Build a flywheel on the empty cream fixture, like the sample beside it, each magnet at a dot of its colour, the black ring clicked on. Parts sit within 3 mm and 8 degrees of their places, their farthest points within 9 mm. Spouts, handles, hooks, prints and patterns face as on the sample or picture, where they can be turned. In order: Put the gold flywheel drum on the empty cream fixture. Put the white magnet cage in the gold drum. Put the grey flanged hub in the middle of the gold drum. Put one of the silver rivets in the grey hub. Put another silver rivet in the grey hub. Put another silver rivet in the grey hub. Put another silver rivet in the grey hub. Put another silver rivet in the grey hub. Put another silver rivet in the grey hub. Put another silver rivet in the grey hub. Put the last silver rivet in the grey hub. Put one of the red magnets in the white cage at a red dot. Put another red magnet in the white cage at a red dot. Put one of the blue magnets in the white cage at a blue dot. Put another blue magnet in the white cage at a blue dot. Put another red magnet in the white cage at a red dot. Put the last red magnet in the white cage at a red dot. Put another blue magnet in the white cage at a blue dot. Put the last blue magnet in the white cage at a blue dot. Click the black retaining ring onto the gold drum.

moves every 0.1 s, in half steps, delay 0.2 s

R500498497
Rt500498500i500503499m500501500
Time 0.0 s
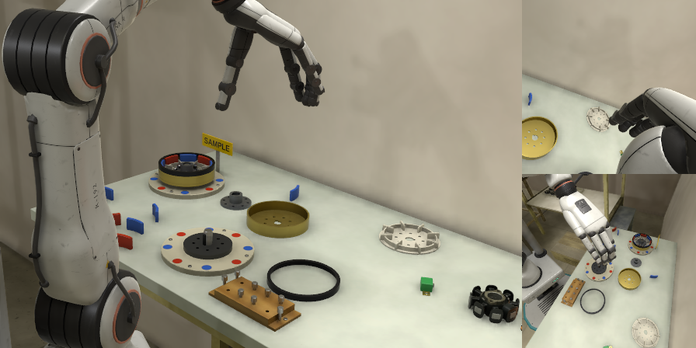C522 R506591565499600499590501543136t521485675i530648677m506649678r482650673l460647646e444548451

Rt500488495i500514493m500508495r500504498l500501499
Rt499476487i500525484m500517488r500515491l499508495
Rt502470479i500529477m500525480r500526482l497520485
Rt500475479i500522477m500523480r500526480l496529474
Rt499488488i500511487m500514487r500521480
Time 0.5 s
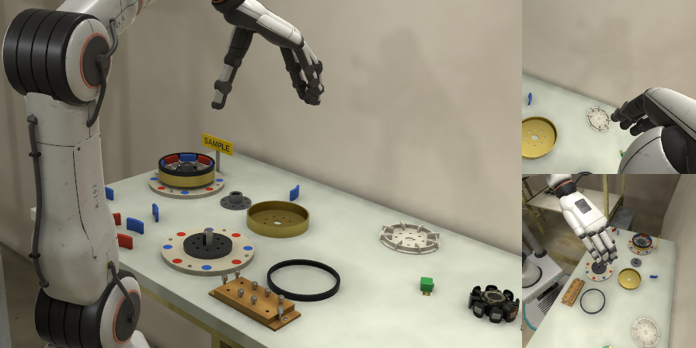C522 R506590565499600499590501543136t521472670i530662671m506658672r482655670l460647646e444548451

Rt499496494i500505493m500510490r500510488
Rr500505493l499505494
Rl499505494
R500506497i500501499l499505493
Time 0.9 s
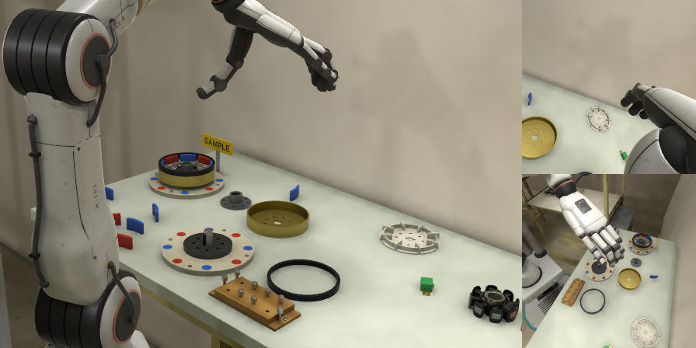C522 R506590565500600499590501543136t521448650i530683649m505681652r482684645l457673624e444548451

R500520497l499504494e500518500
R501534499e500536500
R501542499e500544500
R500540497e500542500
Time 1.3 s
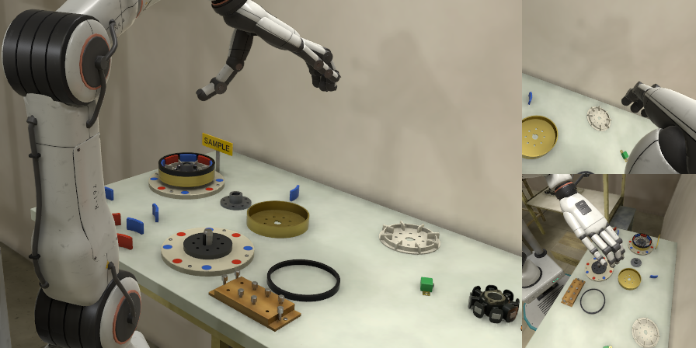C522 R506593565499600499590501543136t521448649i530685647m505685648r482686643l457677619e444549451

R500532497e500540500
R500516497e501526501
hold
hold
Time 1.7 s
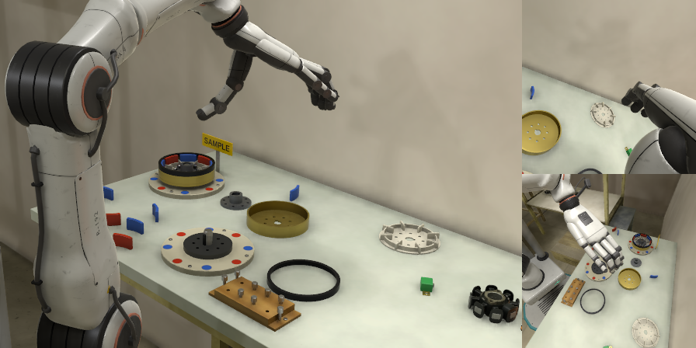C522 R506601565499600499590501543136t521448649i530685647m505685648r482686643l457677619e444558451

hold
hold
R501490504500502500500t500502501i500498502m500499502r500498502l501497504
R505480514500506500500t500508505i500493508m500493508r500493508l503492509
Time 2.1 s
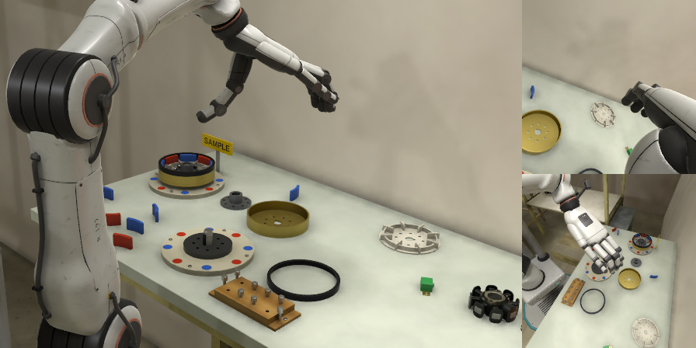C522 R506602565499600499590501543136t521448649i530685647m505685648r482686643l457677619e444559451

R510482539500512500500t500510510i500488512m500489512r500488512l503488513
R516496561500518500500t500513511i500488512m500488512r500488512l502489511
R522518579500524500500t500511509i500488511m500488511r500488511l501490509
R524538588500526500500t500511507i500488510m500488510r500489510
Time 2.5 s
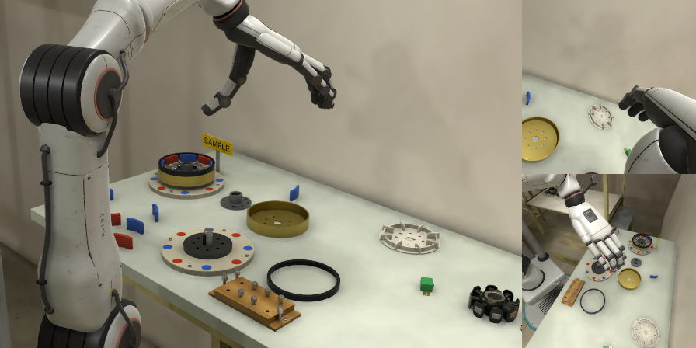C522 R507599571499600499593501537136t521457657i530675657m505676658r482677653l460667631e446559456

R523558584500526500500i500489508m500489508r500489509l500495504
R520572573501522499500i500494504m500494504r500494504
R517582565501520499500t500502501i500497502m500497502r500496502
R515586553501516499500t500502501
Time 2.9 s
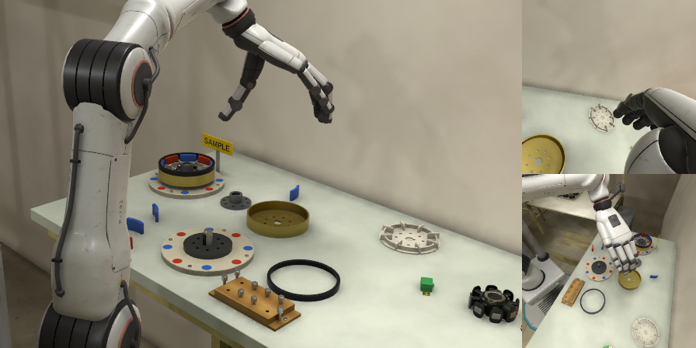C522 R512608589499600498598501518136t521469666i530661669m506662670r482662665l460658638e452561478

R513592545503514500500t500503502
R512596538503512500500t500504502i500494502m500496501
R508598530501510499500t500496497i500499500m500499500
R506600524501508499500t501500500
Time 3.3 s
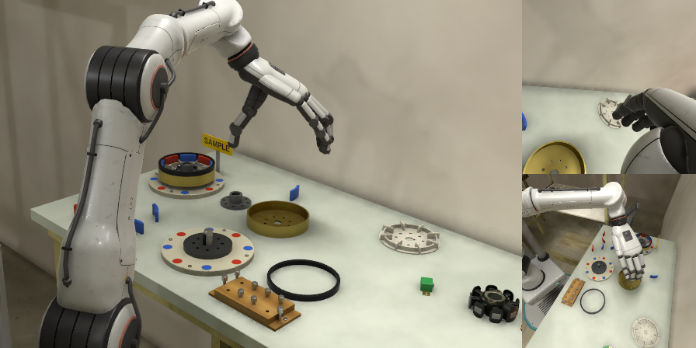C522 R515628601499600499600501506136t521473669i530659670m506660672r482660666l460657639e456566493

R505602517501506499500i500503499
R503598513t503502502m500501500
R501580507501502499500t500501500
R499562501t499500500
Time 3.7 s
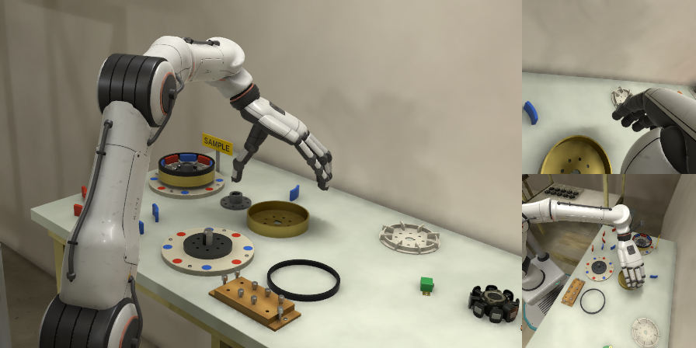C522 R517650606499600498600501500136t522474669i530659670m506659672r482660666l460657639e458571501

R499538499
R500522497
hold
hold
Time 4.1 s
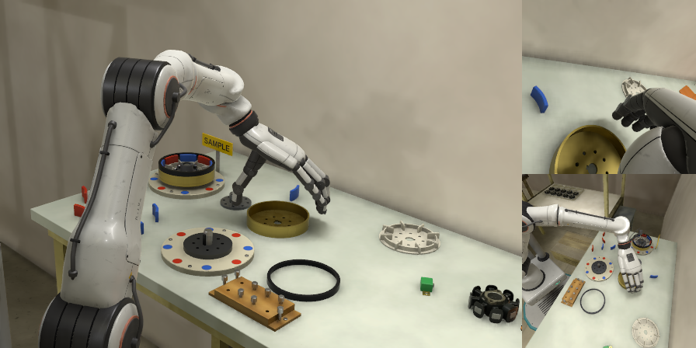C522 R517663607500600499600500500136t522474669i530659670m506659672r482660666l460657639e459573505

hold
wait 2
R499496496
hold
hold
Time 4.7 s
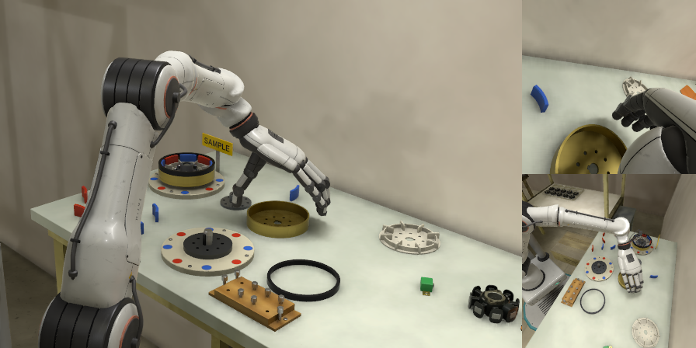C522 R517663607500600499600500499136t522474669i530659670m506659672r482660666l460657639e459573505

hold
R499506499
R499512499501500501500
R499522499
R500524497t500503502i500498502m500498502r500498502l500497502
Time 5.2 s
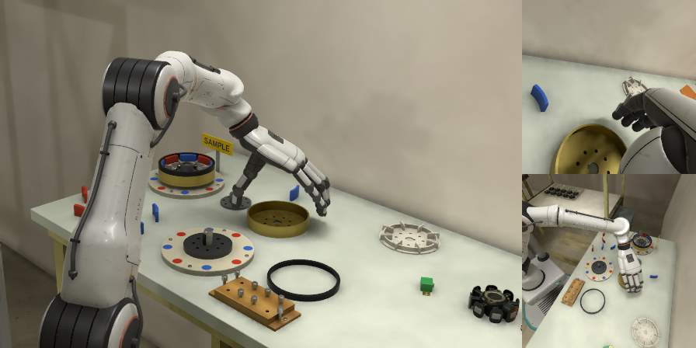C522 R517664607500600499600500500136t522474669i530659670m506659672r482660666l460657639e459573505

R500524497t500508505i500493505m500492505r500493505l500492506
R500516497t500512507i500488507m500488506r500488506l500489507
R499508499t500511505i500486505m500487504r500487504l500490506
Rt500511503i500487503m500488502r500488502l501491505
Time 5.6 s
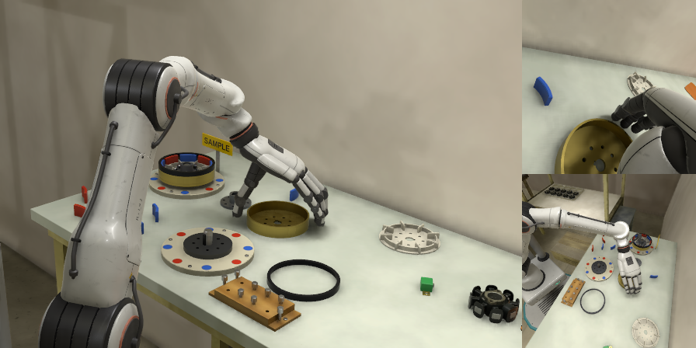C522 R517669607499600499600501500136t521478672i530655674m506654675r482655670l460651643e459574506

Rt500498499i500503499m500495500r500494500
Rt500499500i500497501m500501500r500494500l500496502
Rt500517504i500486503m500496500
Rt501538506i499475505m500490501
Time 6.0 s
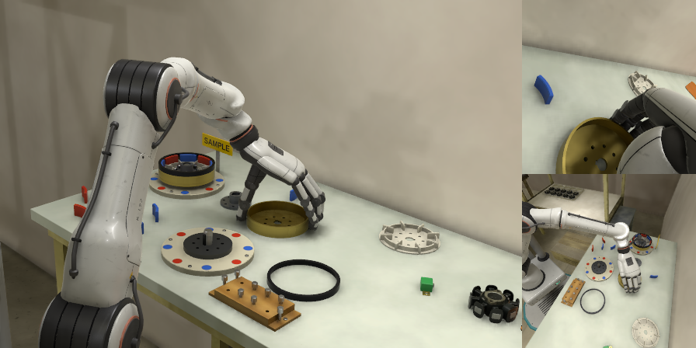C522 R517670607499600499600501499136t521484675i530648677m506644678r482642673l461640649e459574506

Rt501552504i499470504m500485501
hold
Rt501553504i499466503m500481500r500496500l500497502
hold
Rt502552504
Rt502553504r500493501
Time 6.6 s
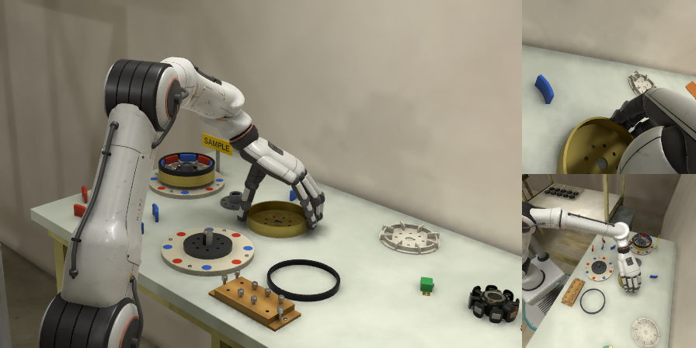C522 R517670607499600499600501499134t521489676i530644677m505644678r482638673l460639650e459574506

hold
R499492496
R499480496
R496462496500496497500
R493442493501490499500
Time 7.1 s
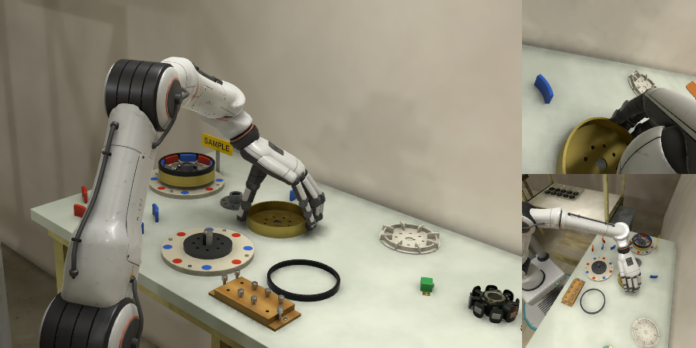C522 R517670607499600499600501499134t522487676i530643677m505643678r482635673l460636652e459574506

R487434485501478499500
R481438479501470499500
R477450475500464500500
R477464475500462500500
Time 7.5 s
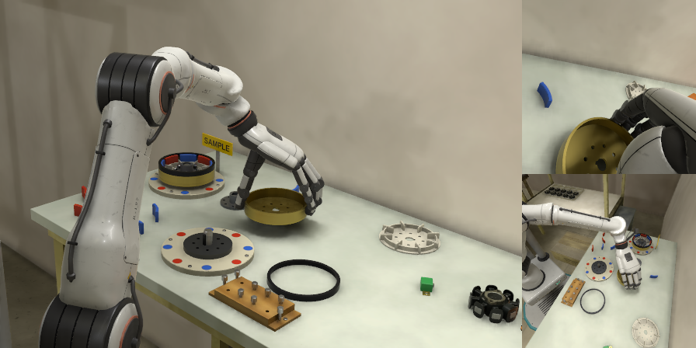C522 R514658604500600499599500514134t522487676i530643677m505643678r482635673l460636652e457568497

R477472475500464500500
R477476475500464500500
R477480475501462501500
R476484473501462501500
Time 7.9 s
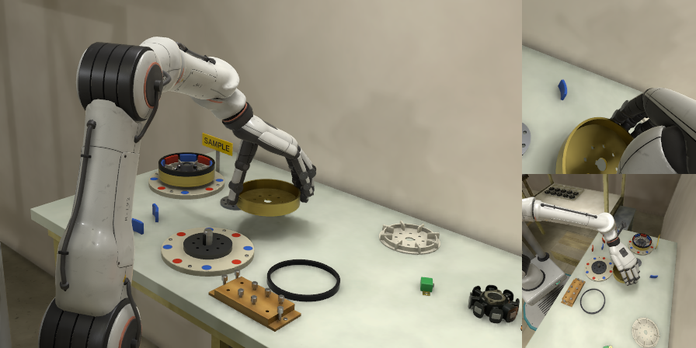C522 R510654600500600499592500538134t522487676i530643677m505642678r482635673l460636652e455564487

R476488473500464500500
R477492475500464500500
R477494475501464501500
R477492475501464501500
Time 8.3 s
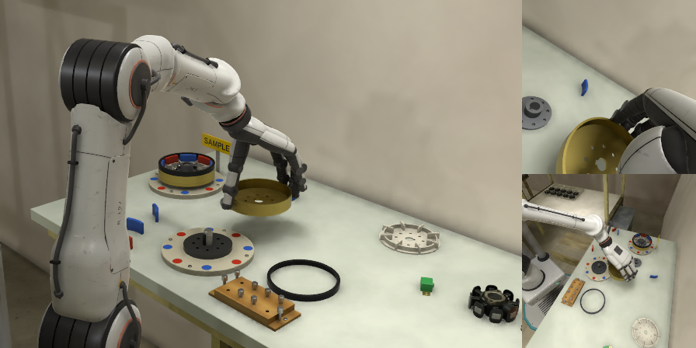C522 R505652595500600499578500563134t522487676i530643677m505642678r482635673l460636652e452561476

R477492475501464501500
R477494475500462500500t500553504m501482500r501495500
R477494475500462500500
R477494475501464501500
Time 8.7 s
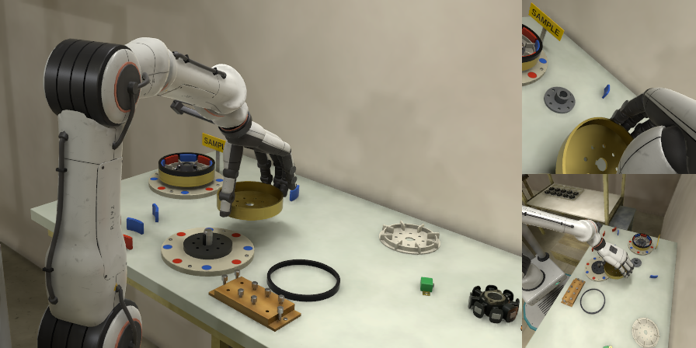C522 R500652590500600500557500582134t522487676i530643677m505642678r482635673l460636652e450559467

R477494475500464503500
R477494475500462503500
R477494475500462503500
R477496475500464503500
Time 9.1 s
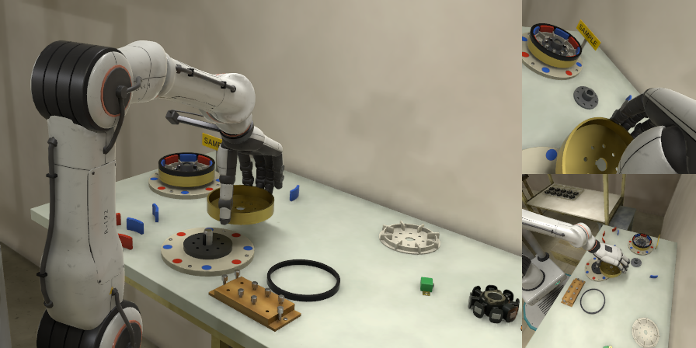C522 R495652585500600500531500595134t522487676i530643677m506642678r483635673l460636652e448559461

R476494476499464501500
R476494476499462501500
R475494474500462503500
R476496473498464504500
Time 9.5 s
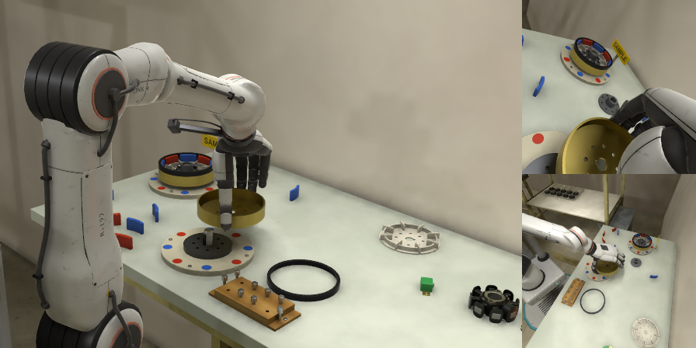C522 R490652580501600500503500600134t522487676i530643677m506642678r483635673l460636652e447559459

R476496473497464503500
R476496476497462503500
R476498476498462504500
R477502477498464504500
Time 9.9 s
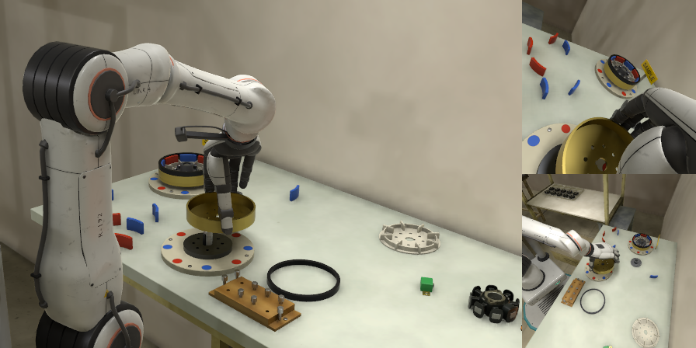C522 R485652575501600500475500597134t522487676i530643677m506642678r483635673l460636652e447559458

R481504479499470501500
R485506484499478501500
R489508488497486503500
R493508493497492503500
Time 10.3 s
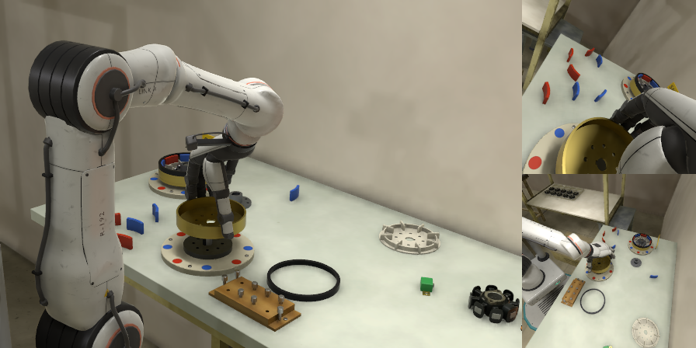C522 R481653571500600500451500587134t522487676i530643677m506642678r483635673l460636652e448559460

hold
hold
hold
R500496500
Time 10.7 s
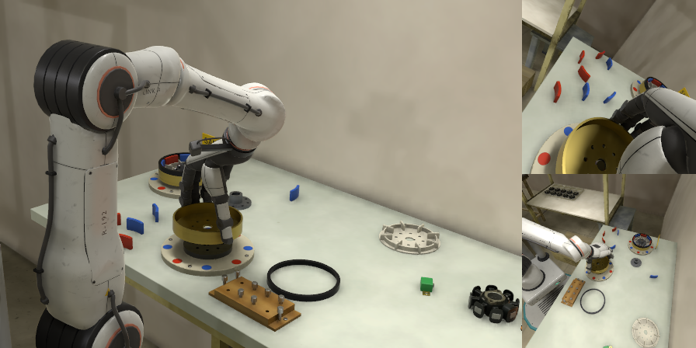C522 R480655569499600499447500585134t522487676i530643677m506642678r483635673l460636652e449559462

R500498503500502497500
R500500503
R500500500
R500502497
R500504497t500552505i498468503m501482501r501494501
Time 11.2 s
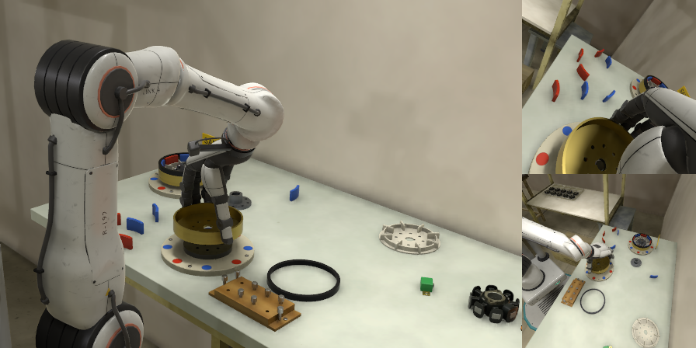C522 R480656570500600499448501585134t522487676i530643677m506642678r483635673l460636652e449559462

R500504497
R500504497
R499504499t500552505r500496500
R499506499
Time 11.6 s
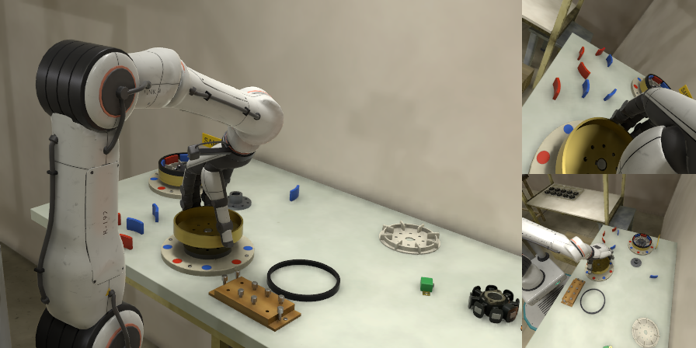C522 R480658570500600499448501585135t521486676i530642677m506642678r483635673l460636652e450559462

R500506497
R500504497
R500504497
R499506499
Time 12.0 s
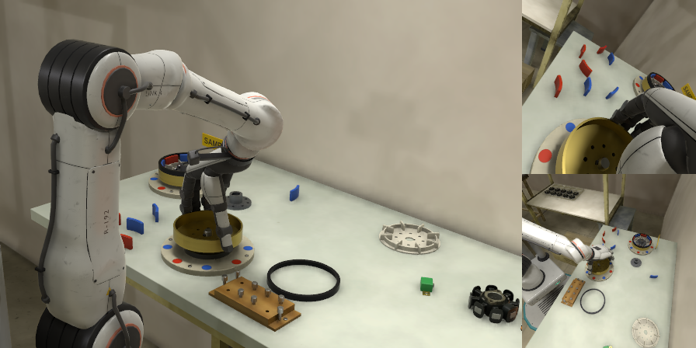C522 R480660570500600499447501585135t521486676i530642677m506642678r482635673l460636652e450559463

R499506499
R500504497
R500502497
R501500499
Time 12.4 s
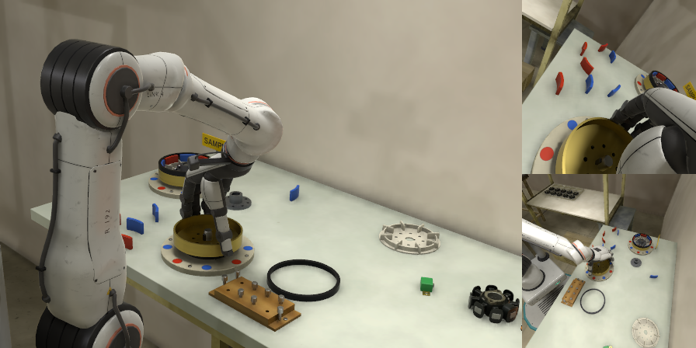C522 R480663570500600499448501585135t521486676i530642677m506642678r482635673l460636652e451559464

R499498499
R500496497
R500496497
Rr501495500
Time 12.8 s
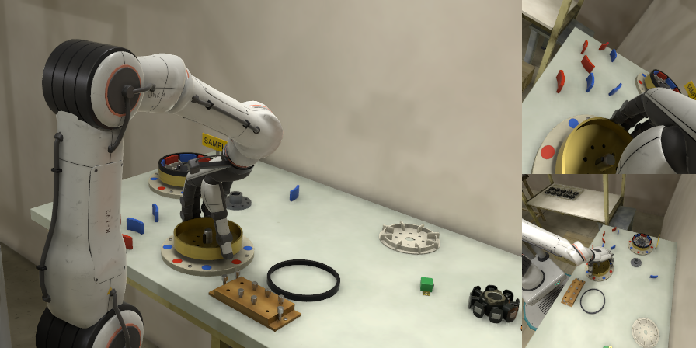C522 R480664570500600499448501585135t521486676i530642677m506642678r482635673l460636652e451559464

hold
R499500499t500526505i499484503m500491501r500497500
Rt499500500i500500501m500500501r499500500
R500498497t500499500i500501500m500501500r500501500l500501500
Ri500501500m500502500r500502500l500502499
Rt501500500i500501500m500502500r500503500l500502499
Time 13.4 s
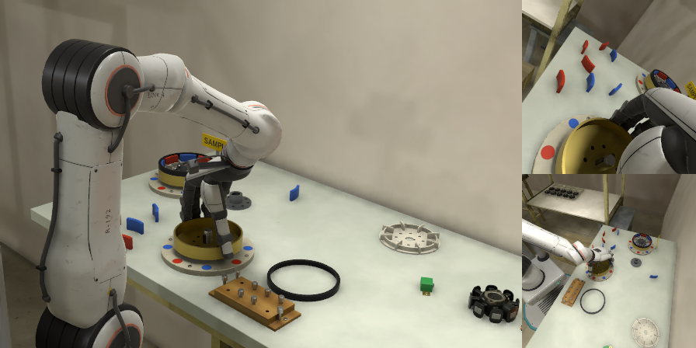C522 R480664570500600499448501585136t521483675i530645677m506643678r482635673l460636651e451559464

Rt500499500i500502500m500503500r500503500l500504498
Rt500493496i500509497m500508498r500513500l499512493
Rt500492495i499511495m500509496r500518497l500513493
R500490497t500495497i499507497m500507497l500511494
R500474497t499500500i500501499
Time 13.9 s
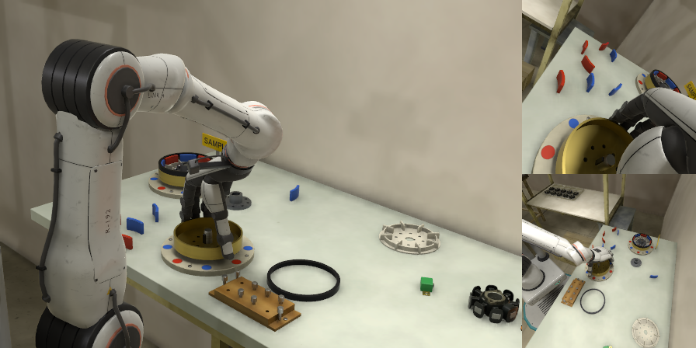C522 R480664570500600499448501585136t521480673i530652675m506650677r482646673l461641649e451559464

R500464497t500502501l499505497
R499466499l499505497
R500478500
R501490499
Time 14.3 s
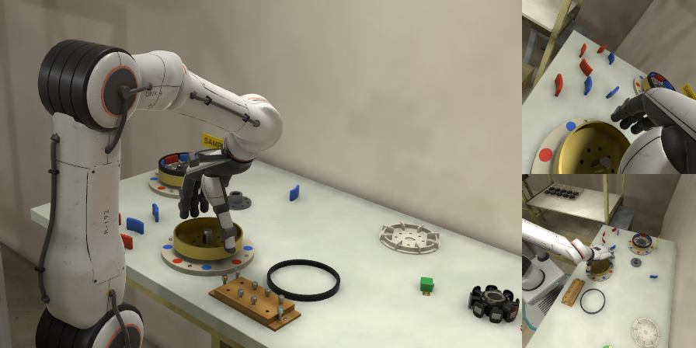C522 R480660570500600499448501585136t521478672i530655674m506655675r482656670l461648645e450559463

Rl500501499
hold
Rl500501499
Rl499504497
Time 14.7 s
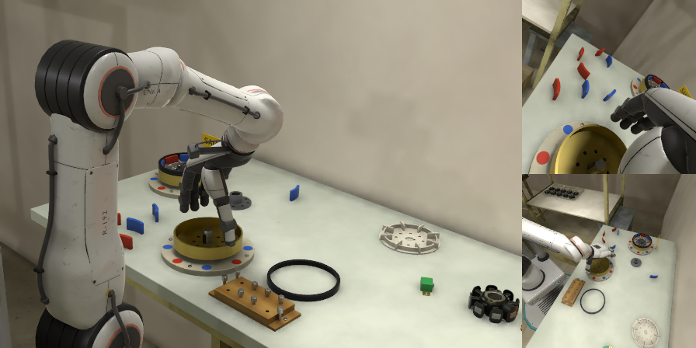C522 R480657570500600499448501585136t521478672i530655673m506655675r482656670l460652643e449559462

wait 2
Rl499505497
hold
Rl499503498
hold
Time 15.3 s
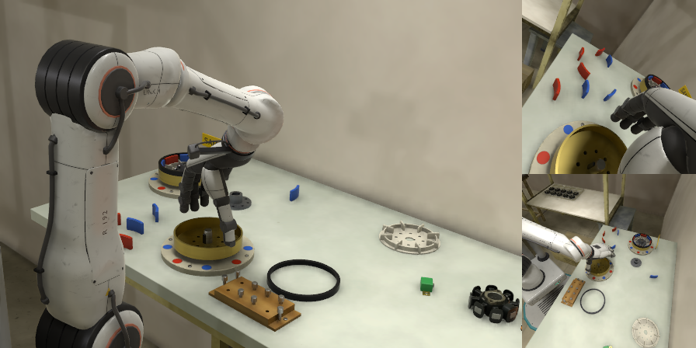C522 R480657570500600499448501585136t521478672i530655673m506655675r482656670l460652643e449559462

hold
Rt500501501i498499501m500491501r500498500
Rt500502502i496497502m500454494r500472502l501488506
Rt500504503i493495502m501422468r501428485l505445510
Rt500505503i494494502m502428442r503410444l510410481
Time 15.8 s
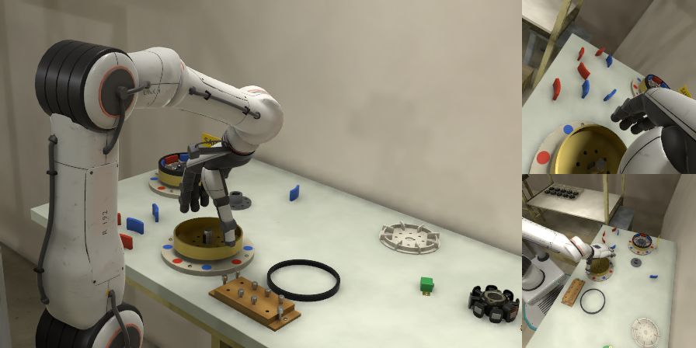C522 R480657570500600499448501585136t521478672i529655674m506648675r482653670l460653642e449559462

Ri496496501m503460442r503440430l509422440
Rm502487466r503478451l506464437
Rm501496487r501497483l501495468
Rm500498496r500499496
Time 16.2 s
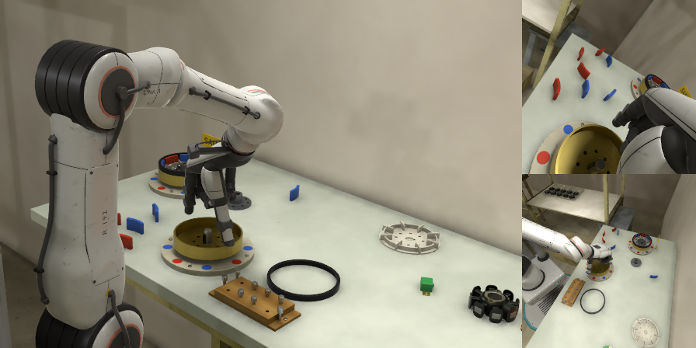C522 R480657570500600499448501585101t521483675i522648676m508564613r485558608l471554605e449559462

Rr500500497l501500497
Rm500500499r500500497
Rr500500497
Rr500500497l500501499
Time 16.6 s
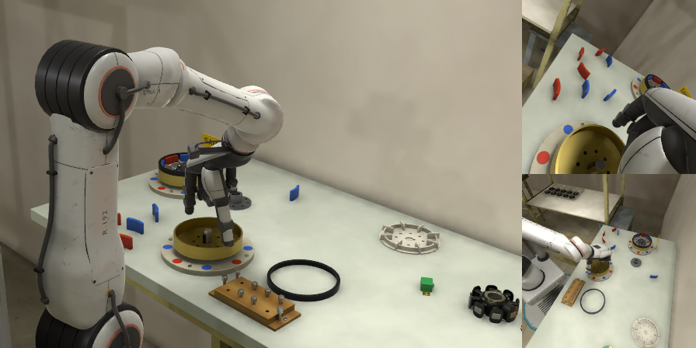C522 R480657570500600499448501585099t521484675i522648676m508562606r486556598l470554586e449559462

Rt500508502i500492502r500501497l500501499
R506494500500502500500t500514502i500487502
R514490501500504500500t500517501i500484501
R524486500500508500500t500512500i500488500r500500499
R534486502500510500500t500510500i500489500
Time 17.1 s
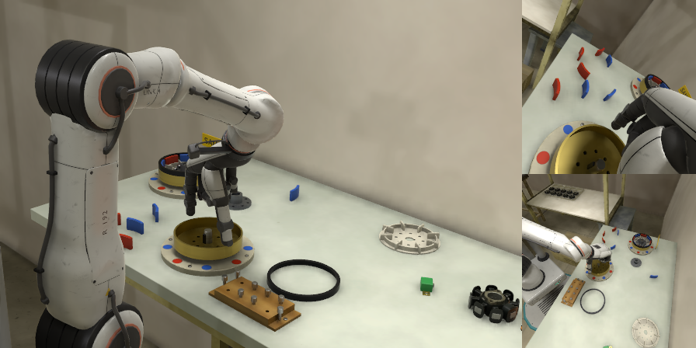C522 R480657570500600499448501585088t521492677i522640678m509562605r486557595l470555585e449559462

R546488504500514500500t500512500i500488500
R553492506500518500500t500513500i500488500
R563492508501522499500t500511500i500489500
R570496507501522499500t500510500i500488500
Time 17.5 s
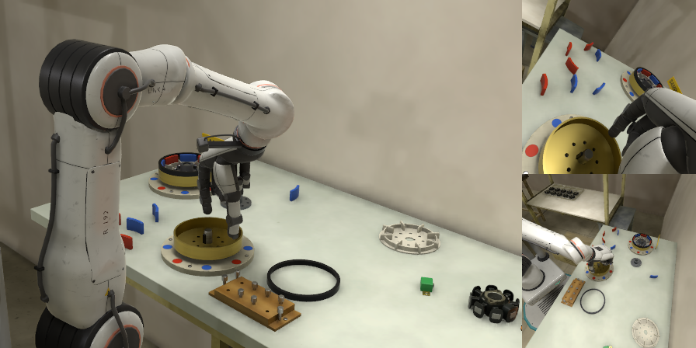C522 R488654571500600499454501589063t522508677i522623678m509562605r486557594l470555585e451559464

R576498508501524499500t500509500i500488500
R576498508501524499500t500509500i500488500
R575498509501524499500t500509500i500488500
R577498509500526497500t500510500i500488500
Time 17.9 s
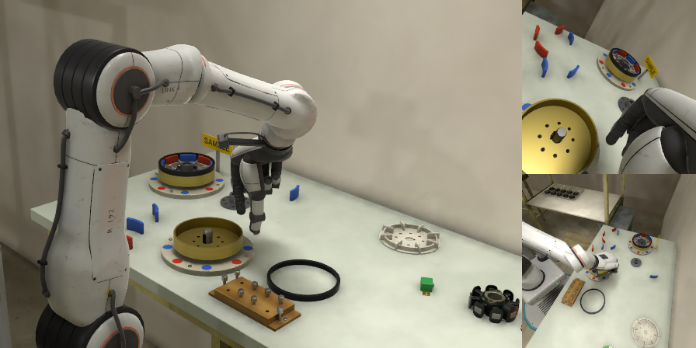C522 R504654574499600499472501596039t521524677i522605678m509562605r486557594l470555585e456560468

R575498509499526499500t500511500i500487500
R577498509500524497500t500511500i500488500
R575498509501524499500t500511500i500494500
R576498508501526499500t500511500i500496500
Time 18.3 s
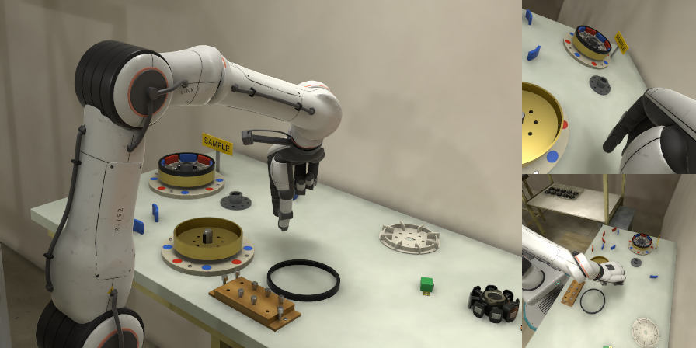C522 R519654575499600498489501599021t522534677i522592679m509562605r486557594l470555585e460561472

R575498509500524497500t500507498i501490497m500500499r500500499l500500499
R575496509502524496500t500501500i500498500m500500501
R575496509502526496500t500501500i500499500m500500501
R575498509500524497500t501514496i502488496m500500497r500500498l500500498
